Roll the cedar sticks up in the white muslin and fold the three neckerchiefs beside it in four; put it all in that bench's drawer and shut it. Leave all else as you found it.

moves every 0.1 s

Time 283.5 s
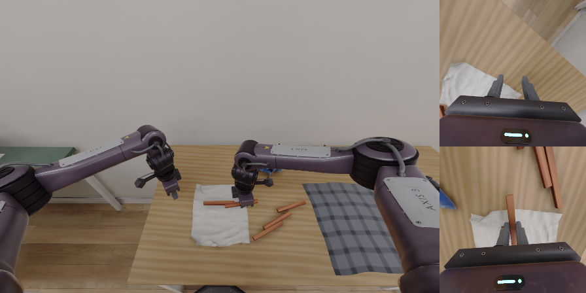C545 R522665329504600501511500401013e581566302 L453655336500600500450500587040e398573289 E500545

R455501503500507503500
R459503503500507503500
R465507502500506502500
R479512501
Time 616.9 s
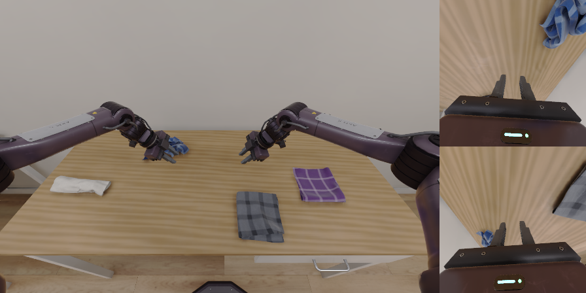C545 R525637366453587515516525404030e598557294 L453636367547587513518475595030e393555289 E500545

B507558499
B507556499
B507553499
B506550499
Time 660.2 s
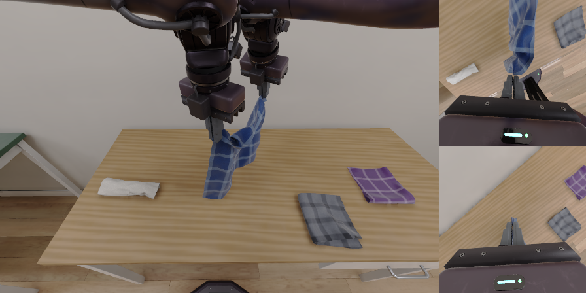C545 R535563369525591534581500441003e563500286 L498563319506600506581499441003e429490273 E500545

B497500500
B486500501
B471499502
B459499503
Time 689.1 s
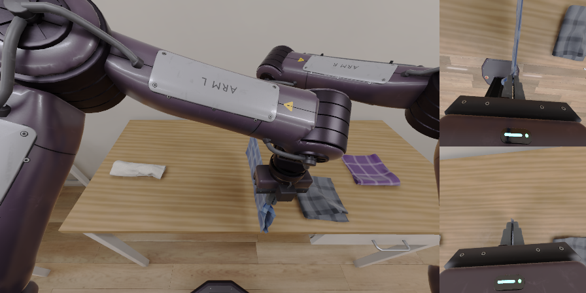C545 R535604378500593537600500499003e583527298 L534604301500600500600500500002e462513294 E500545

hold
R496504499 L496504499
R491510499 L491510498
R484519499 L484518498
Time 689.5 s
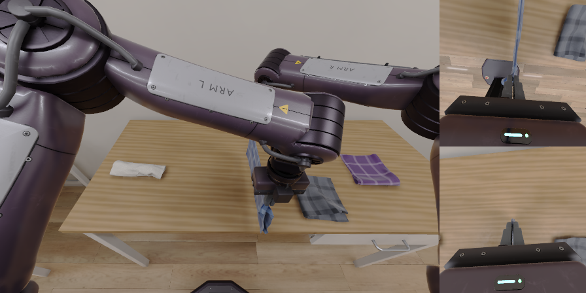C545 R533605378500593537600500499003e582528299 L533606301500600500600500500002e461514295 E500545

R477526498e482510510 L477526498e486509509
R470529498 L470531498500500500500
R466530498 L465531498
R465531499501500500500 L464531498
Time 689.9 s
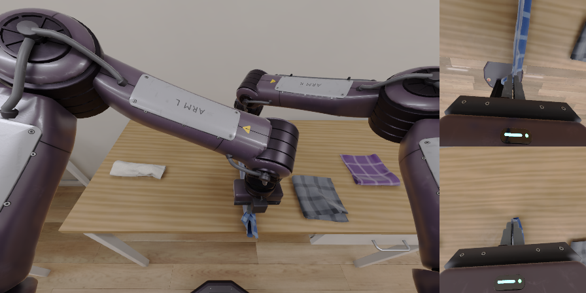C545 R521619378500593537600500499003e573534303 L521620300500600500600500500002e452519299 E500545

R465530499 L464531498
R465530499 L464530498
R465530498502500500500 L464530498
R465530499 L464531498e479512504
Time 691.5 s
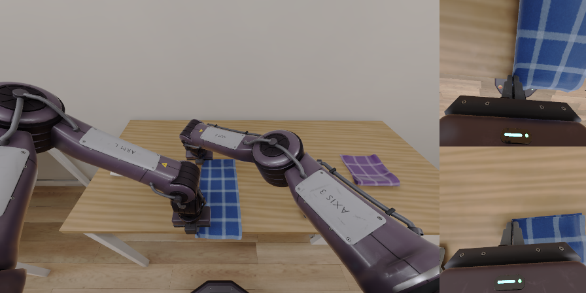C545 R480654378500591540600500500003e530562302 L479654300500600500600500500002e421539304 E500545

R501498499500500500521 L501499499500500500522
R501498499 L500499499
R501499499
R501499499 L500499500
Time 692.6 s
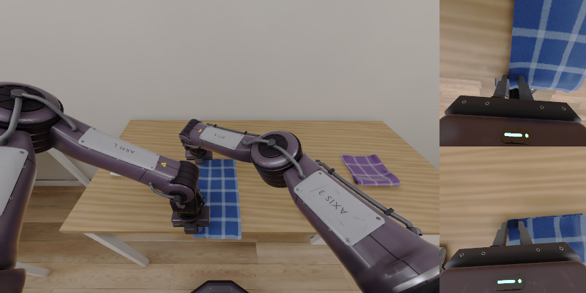C545 R479654378500591540600500500024e530562302 L479654300500600500600500500024e421538303 E500545

L502499499
hold
L501499499
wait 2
R501496498 L501497499
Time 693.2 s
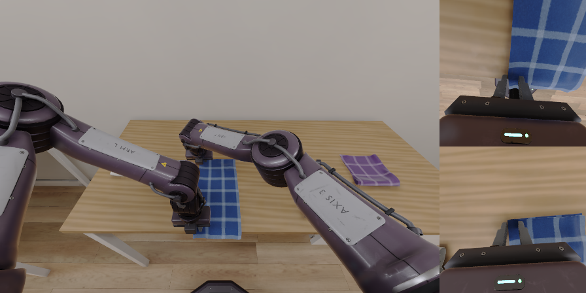C545 R480653378500591540600500500024e530562302 L479654300500600500600500500024e421538303 E500545

R502490498e498494499 L501490499e501492500
R502482498e498486499 L501483499e501484500
R502479497e498483499 L501480498e501481500
R502481497e497485498 L500482498e501483501
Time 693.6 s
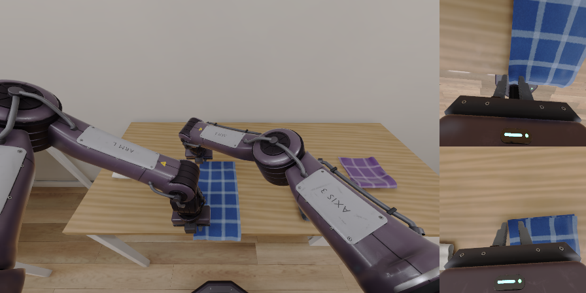C545 R480652378500591540600500500024e531561302 L479653300500600500600500500024e421538303 E500545

R502487498e496490498 L500487499e501488500
Le500496500
R501499499
hold
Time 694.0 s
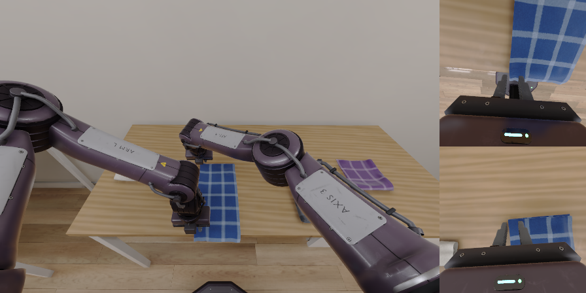C545 R480653378500592540600500500024e530562302 L479654300500600500600500500024e421538303 E500545

hold
hold
R506496494501501501500 L500497499501498500500
R511494489501502502505 L497494500502496498504
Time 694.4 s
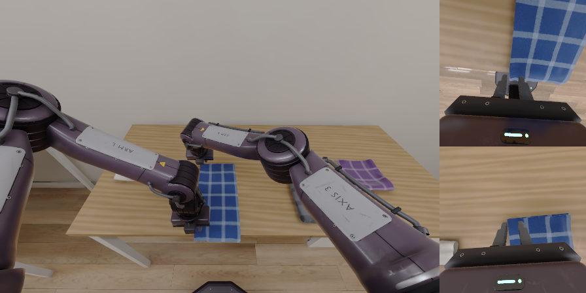C545 R481652377500591541600501499024e533561303 L479653300501600501600499502024e421538303 E500545

R520490483500504505500e543493512 L494490500503492496500e474503491
R526484477501505507508e557493512 L491487500504488494508e465508486
R529480473501506508500e561492506 L489485501505485493500e462504481
R530480470501507509504e560492501 L488484501506485493511
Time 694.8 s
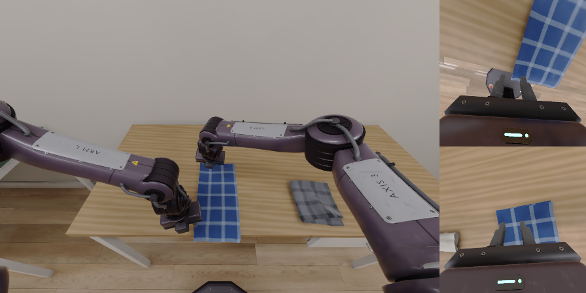C545 R492645367493590543599512491036e556556307 L474647301510599508597489521035e407539297 E500545

R531483467500508510500e558493496 L490486500505485492500
R530488465499508512500 L492489499505485491503e466509475
R528493464498508513500 L494493498504486490500e463518471
R526496462497509514505 L496496496503487488500e464525467
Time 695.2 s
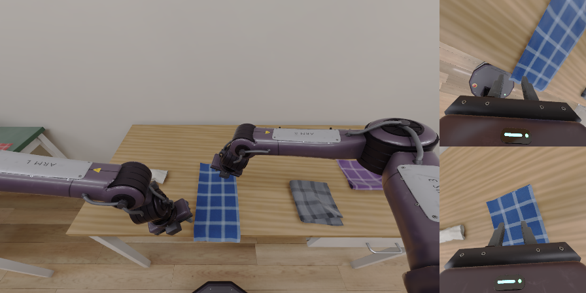C545 R504640351482588543593530478041e582555303 L471643301522596518587473540038e391543286 E500545

R524498461497510515500 L496497495503487488500e467522464
R524498461497509515500 L497497495504487488505
R525497461498509515500 L498497496504487488500e475519459
R524498462498509515505 L497498495503487488500e478518456
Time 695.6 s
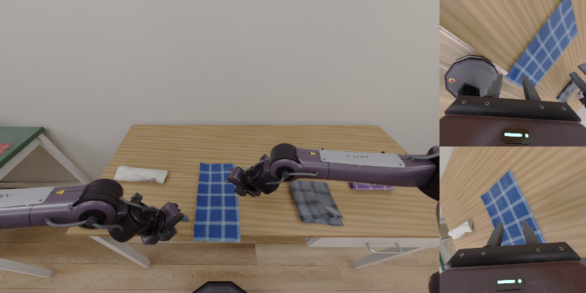C545 R515639334468584544580549464046e605558289 L469642300534590528571456555043e377551268 E500545

R519499469498507512500 L498498496503490490500e484511464
R514500476498505509500 L499499497503493492500e490507472
R511501480499504508500 L501500497502495493500e491512474
R510500482499504507500 L499500497502495494503e494514472
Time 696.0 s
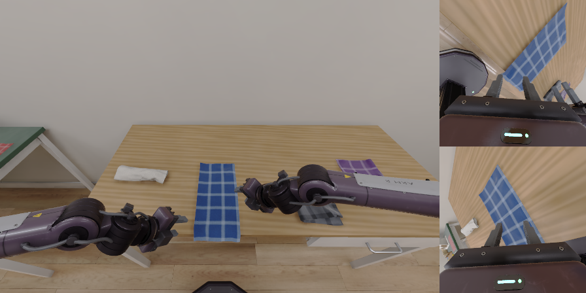C545 R521639324460580546568559457046e618561274 L469642299541584536558446560043e371557254 E500545

R507500488 L497500498e496510480
R502500495500500501500 Le499508491
R500500499
Le500505498
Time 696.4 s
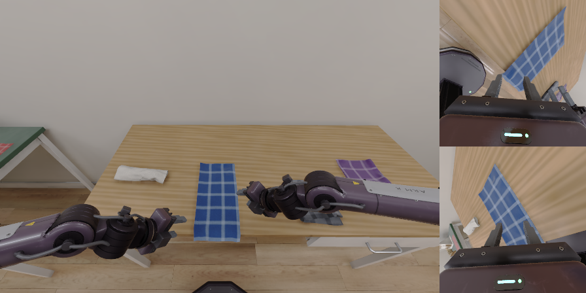C545 R522639322459579546567560456046e621561270 L468642299542583537556444561046e370560248 E500545

hold
Le499506496
hold
hold
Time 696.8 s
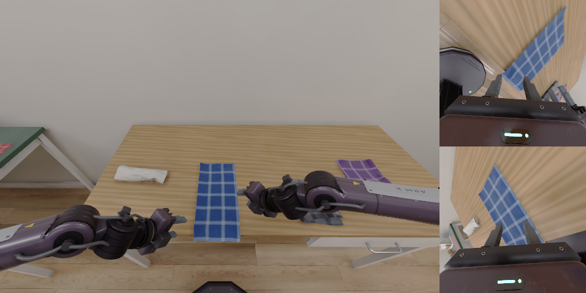C545 R522639322459579546567560456046e621561270 L468642299542583537556444561046e370562246 E500545

Le500506498
hold
Le501506498
hold
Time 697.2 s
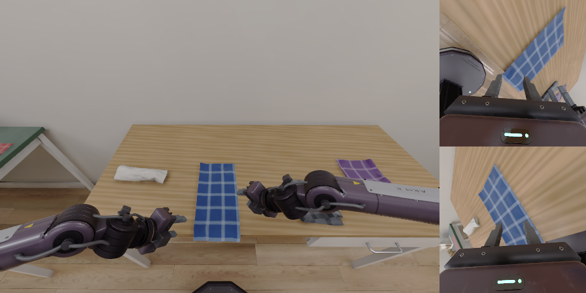C545 R522639322459579546567560456046e621561270 L468641299542583537556444561046e370564245 E500545

Le501506497
L500499499
Le501507496
hold
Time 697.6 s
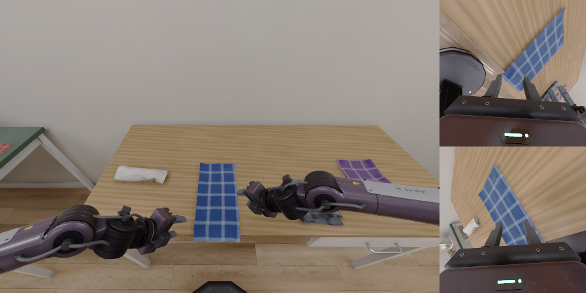C545 R522639322459579546567560456046e621561270 L468642299542583537556444561046e370566243 E500545

Le501508496
hold
Le501508496
hold
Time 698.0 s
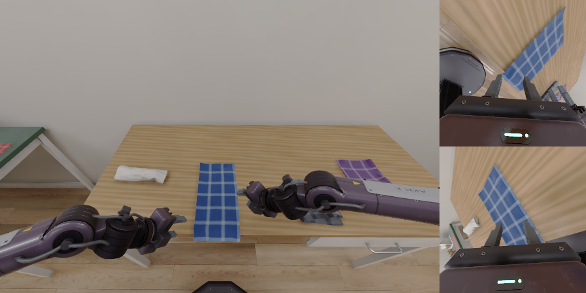C545 R522639322459579546567560456046e621561270 L468642299542583537556444561046e370568242 E500545

Le502510495
hold
Le503512494
Le504515492
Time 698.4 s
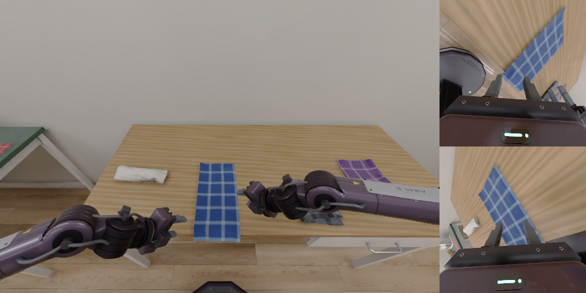C545 R522639322459579546567560456046e621561270 L468641299542583537556444561046e371572239 E500545

Le504515491
Le505515492
Le506517491
Le507518490
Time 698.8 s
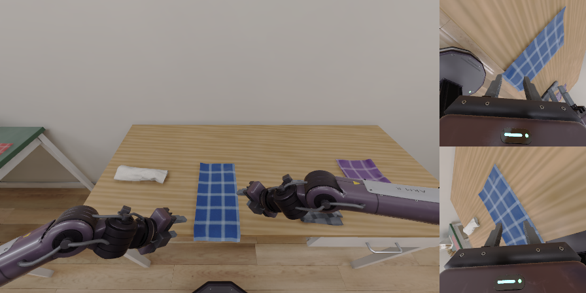C545 R522639322459579546567560456046e621561270 L468641299542583537556444561046e373578235 E500545

Le509521488
Le511523487
Le512524487
Le514525487
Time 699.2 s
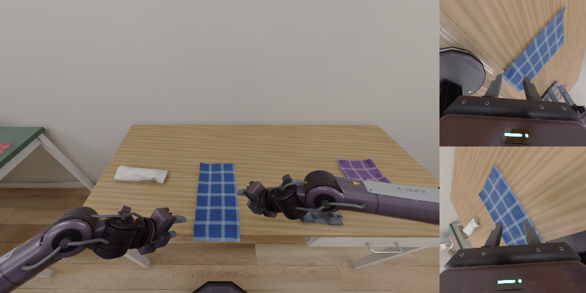C545 R522639322459579546567560456046e621561270 L468642299542583537556444561046e377587229 E500545

Le517526487
Le519526488
Le520525489
L501500498e522524489
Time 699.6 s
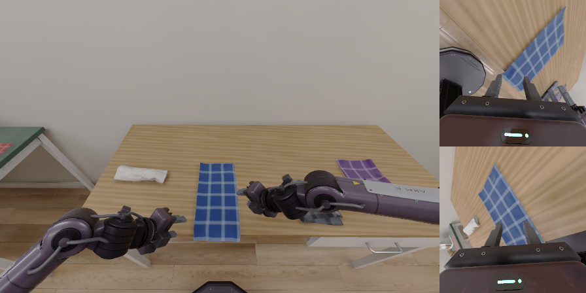C545 R522639323459579546567560456046e621561270 L468642299542583537556444561046e384598223 E500545

Le523524490
Le525523492
R500499499500500500503 L500500499500499500503e526522493
R503503488501501504500 L503502496502499497500e527514474
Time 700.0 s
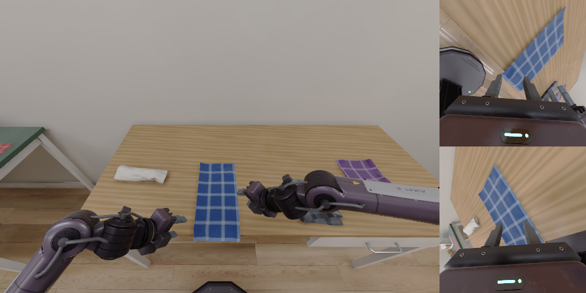C545 R522639322458578546566561456046e621561270 L468642299542582538555443561046e395608217 E500545

R506508472502503509500 L505505492506499493500e529500446
R509510460504504512505 L505508487509499491500
R508513455506503513500 L505511484512499491500
R506517455506503512500 L505514485514500492504
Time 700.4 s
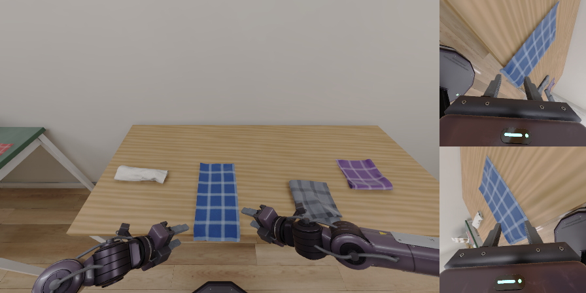C545 R524644308449569551554572457051e627564253 L470646294551572547547431554049e409604191 E500545

R506519456506503512500 L504515487514501492500
R504519461508503513503 L504516488514500491500
R501520468509504512500 L505518489514498491500
R497521476510505511500e488539503 L507520490514497490500
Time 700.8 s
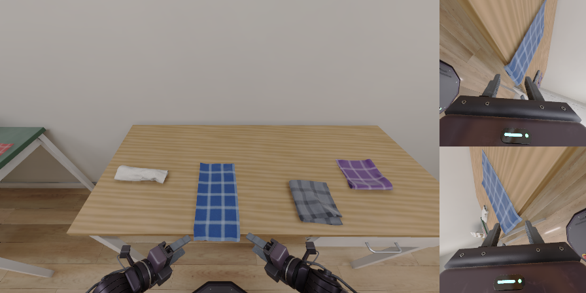C545 R526654289440551562536586464054e627571248 L473654289560551562536414536053e421594176 E500545

R493522486511506511500e484546504 L507521492512496490500
R492519493509505509500e481543504 L506519494509495491500
R493512497507504506500 L504513497507496494500
R495507499504503503500 L502507498504498497500
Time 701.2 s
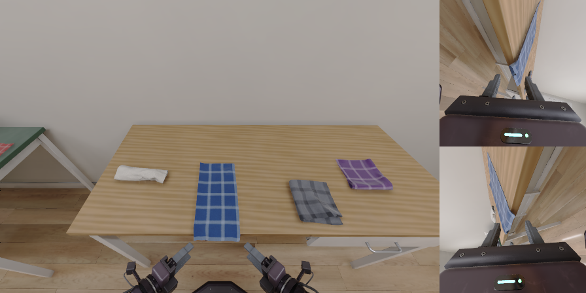C545 R523661286440535572523594473054e620588249 L475661287561535571523406526053e427595174 E500545

L501503499
R499501499
R500500499500500500500
hold
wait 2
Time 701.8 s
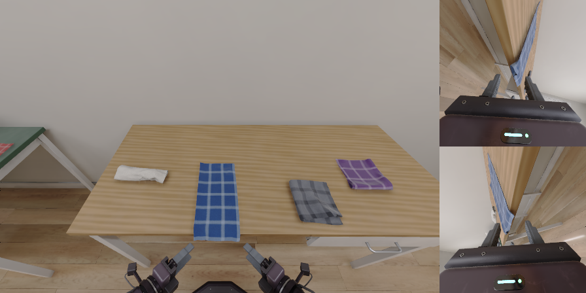C545 R523662286440534572522594474054e619590249 L475662287561535571523406526053e428595175 E500545

R498500501 L498500500
hold
hold
R499500500
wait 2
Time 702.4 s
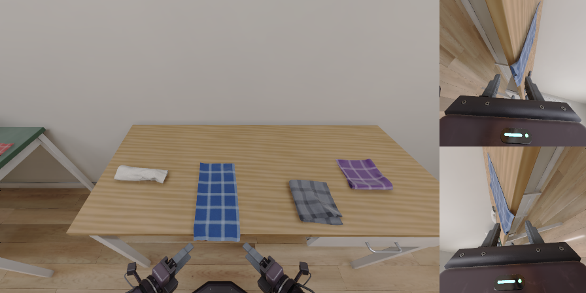C545 R522662287440534572522594474054e619591249 L475662287561535571523406526053e427596175 E500545

R496502502 L502503502
R493505506 L505506506
R489506511 L507506511
R487506515 L509506515
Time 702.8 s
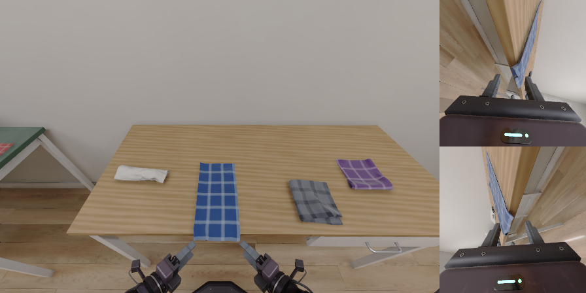C545 R520664290440534572522594474054e617593251 L477664290561535571523406526053e428599177 E500545

R489503515 L509504516
R492500514 L507500515
R493499512 L506498512
R495499509 L505498509
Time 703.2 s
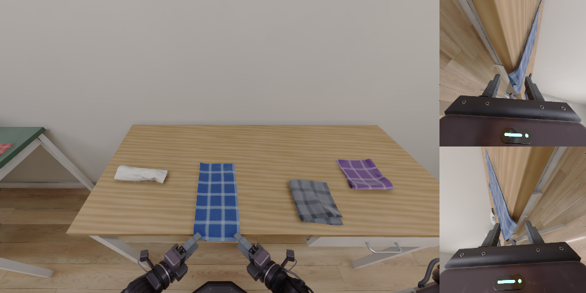C545 R516665295440534572522594474054e615595254 L480665295561535571523406526053e430604181 E500545

R497499504 L502499505
R499499500
hold
hold
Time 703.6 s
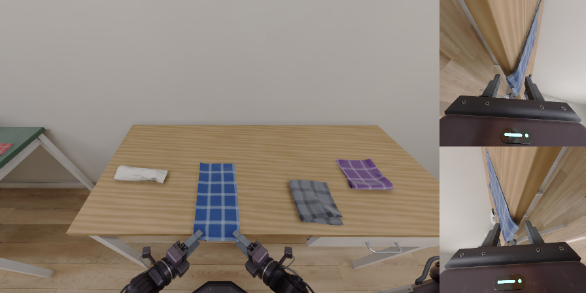C545 R515665297440534572522594474054e614595254 L481664298561535571523406526053e430605182 E500545

hold
hold
R500499500500500500495 L499500499501500499495
hold
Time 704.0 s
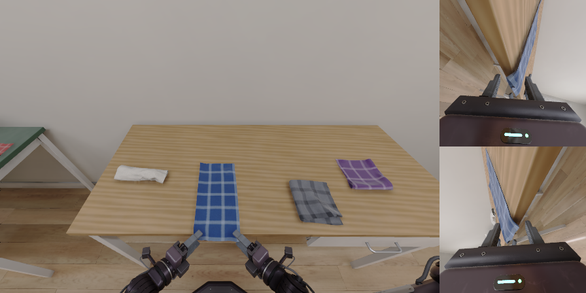C545 R515664297440534572522594474054e614595254 L481665298561534571523406526053e430605182 E500545

L500499500500500500500
R499500499 L500499500
hold
R500500499500500500495 L499500499500500500495
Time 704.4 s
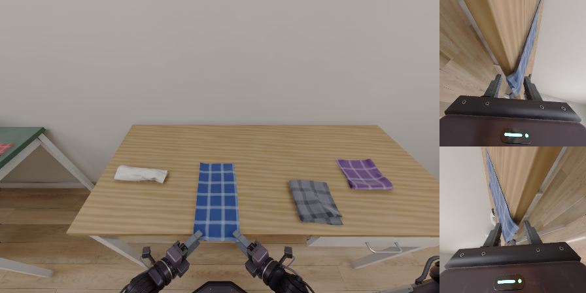C545 R515665297440534572522594474044e614595254 L481664298561534571523406526043e430605182 E500545

hold
hold
R499499499500500500495 L500499499500500500495
hold
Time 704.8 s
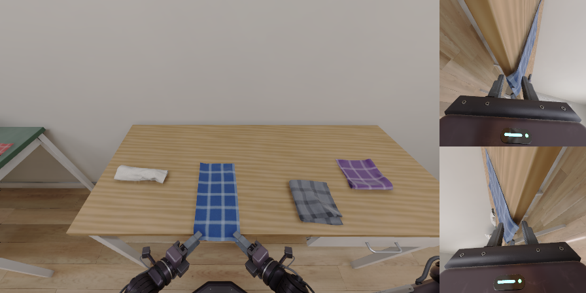C545 R515665297440534572522594474039e614595254 L481664298561534571523406526038e430605182 E500545

R499499500501500500495 L500499500500499500495
hold
R500500499500500500500 L500500499
R500500499500500500495 L500500499500501500495
